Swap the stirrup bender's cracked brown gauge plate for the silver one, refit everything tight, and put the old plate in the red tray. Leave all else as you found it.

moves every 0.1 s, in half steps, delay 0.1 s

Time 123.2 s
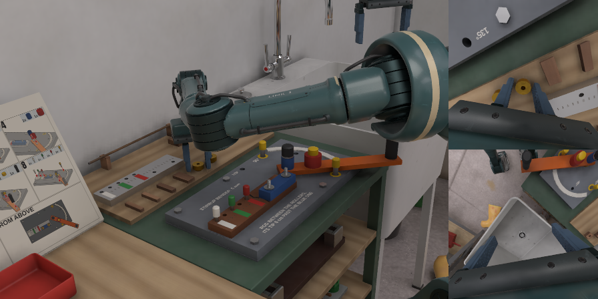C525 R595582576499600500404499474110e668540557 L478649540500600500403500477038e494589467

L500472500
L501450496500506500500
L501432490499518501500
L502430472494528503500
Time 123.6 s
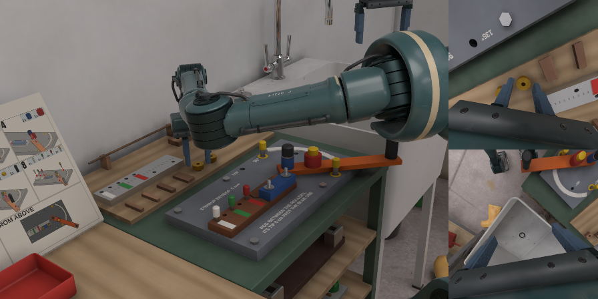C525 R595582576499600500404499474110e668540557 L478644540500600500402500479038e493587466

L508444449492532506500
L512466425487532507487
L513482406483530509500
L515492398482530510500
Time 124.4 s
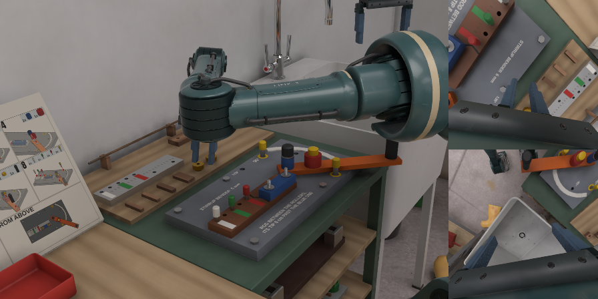C525 R596582576499600500404499474110e668540557 L484630507487598483404491525025e493572442

L517492388475530506500e526450430
L517492391476530505500e532452433
L515492395476530502500e534454436
L513492409479526502500
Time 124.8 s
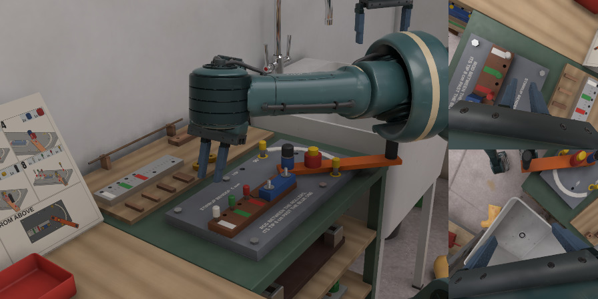C525 R596582576499600500404499474110e668540557 L488628484477593470412494547025e499562427

L510496435483518500500
L507498462489510500500
L503498483
hold
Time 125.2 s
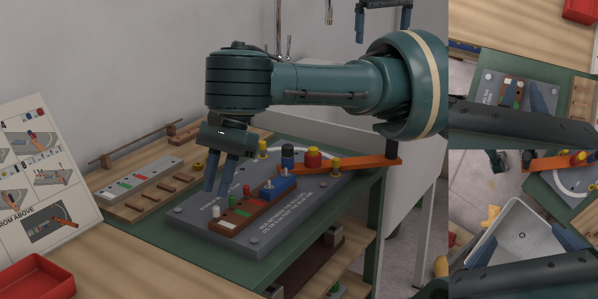C525 R596582576499600500404499474110e668539557 L491627470472589463420500560025e505554419

hold
hold
L499522501
L496542501
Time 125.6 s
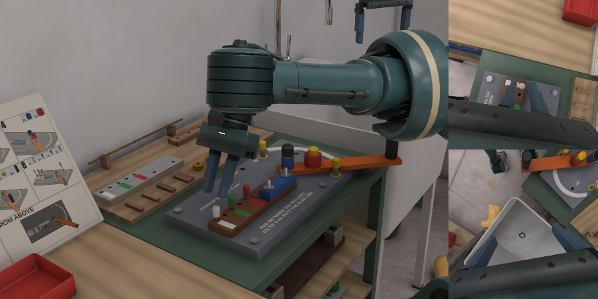C525 R596582576499600500404499474110e668539557 L491626469472588463420500560025e505554419

L497550500
L499548501
L501536501
L501526501
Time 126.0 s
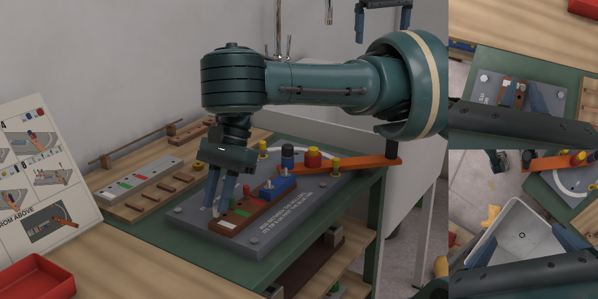C525 R596582576499600500404499474110e668539557 L491636469472588462420500560025e503556422

L500512500
hold
hold
L500500500500500500475
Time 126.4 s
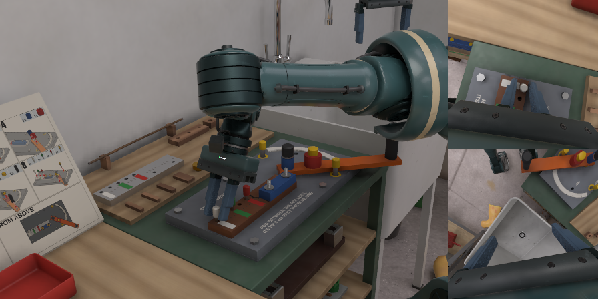C525 R596582576499600500404499474110e668539557 L491639469472588462420500560025e502557423

hold
hold
hold
L500498500
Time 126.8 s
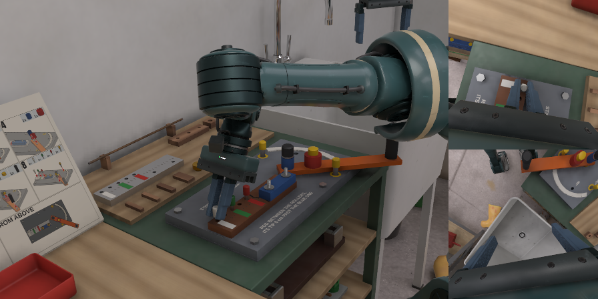C525 R596582576499600500404499474110e668539557 L491639469472588463420500560012e502557423

L500488500
L500478500
L500474500
L500476500
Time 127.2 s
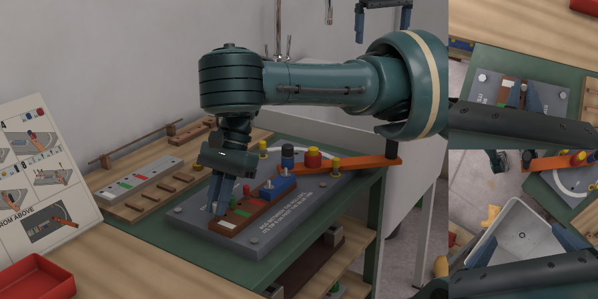C525 R596582576499600500404499474110e668539557 L491636469472588463420500560012e502556422

L500486500
hold
hold
L500486500
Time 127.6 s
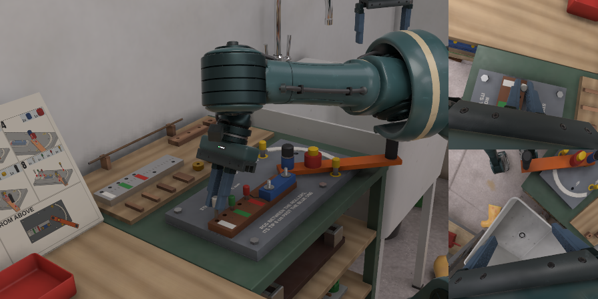C525 R596582576499600500404499474110e668539557 L491634469472588463420500560012e503555421

L499474501
L497474511499506499500
L498484528500514497500
L494494558503520494500
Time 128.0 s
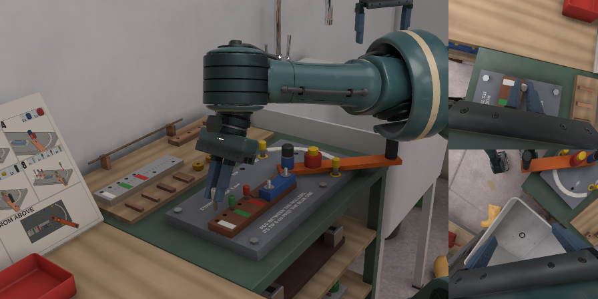C525 R596582576499600500404499474110e668539557 L490629471472589463422501562012e504554421

L491500586504526493500
L490506605503532491500
L489506615504538493500
L489506618506538494500
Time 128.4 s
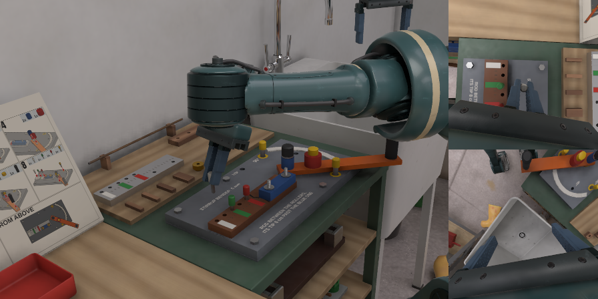C525 R595582576499600500404499474110e668539557 L488630490470591471436504577012e497563431

L489506618506538494500
L488506619506538494500
L488504619506538497500
L489504618506538500500e500544586
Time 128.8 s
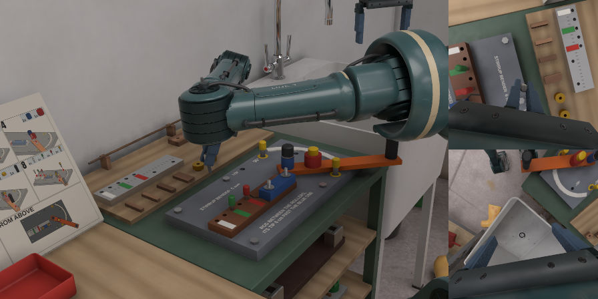C525 R595582576499600500404499474110e668539557 L485631515468593483460503592012e492577448

L488504619506538500500
L488504622506540500500
L489506618504538501500
L488504619504540504500
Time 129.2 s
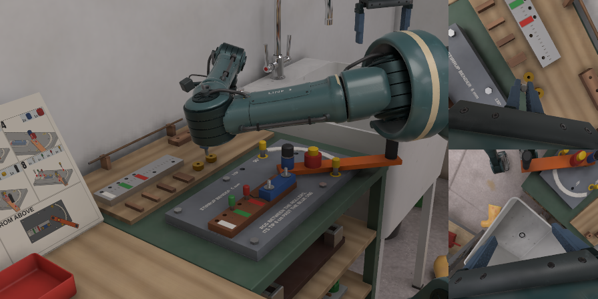C525 R596582576499600500404499474110e668539557 L482632540466594495488501599012e493586466

L488504619506540506500
L486504620506538506500
L486504620504538507500
L488504619503538508500
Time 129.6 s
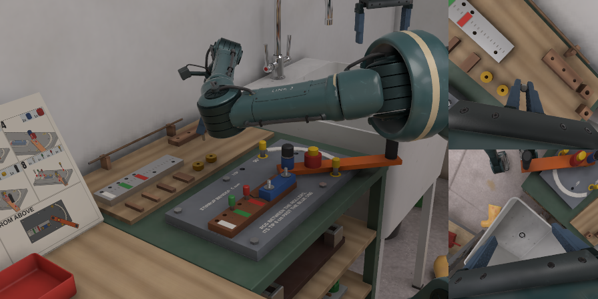C525 R595582576499600500404499474110e668539557 L479634565464593507516499599012e498590485

L488502619504538510500
L486502618504538510500
L488502613504536510500
L489502589504528510500
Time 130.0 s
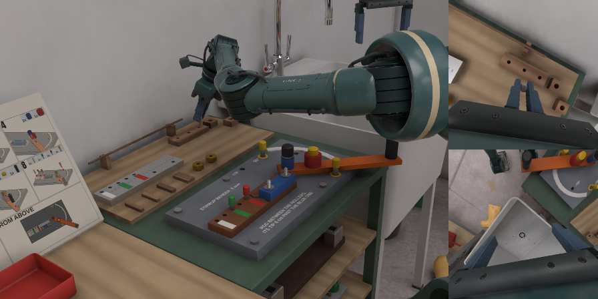C525 R596582576499600500404499474110e668539557 L476635587463591517539499592012e508589504

L491500561503518508500
L492500531503510506500
L496498510
hold
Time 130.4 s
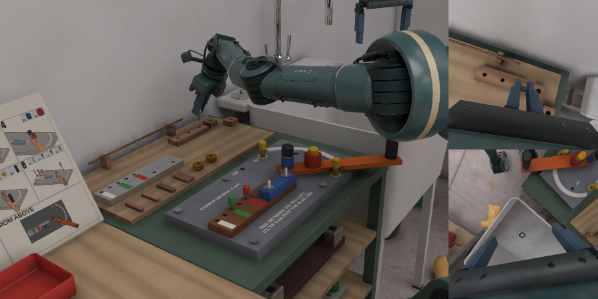C525 R596582576499600500404499474110e668539557 L475635601461589524553500585012e519586516

hold
L500508497
L500514494
L499518496
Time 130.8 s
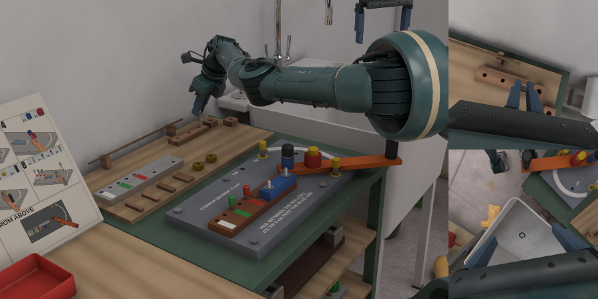C525 R596582576499600500404499474110e668539557 L475636600461589524553500585012e519586516

L499516499
L500520500
L503520500
L500514500
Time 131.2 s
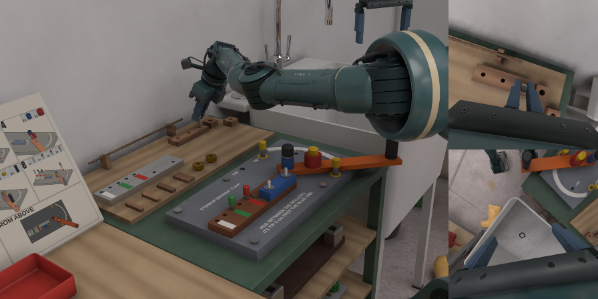C525 R596582576499600500404499474110e668539557 L475640600461589524553500585012e519588515

L500504500
hold
hold
L500508500
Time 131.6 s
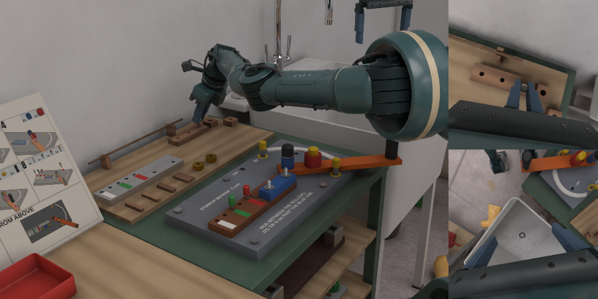C525 R596582576499600500404499474110e668539557 L475641600461589524553500585012e519589515

L500514500
L500512500
hold
hold
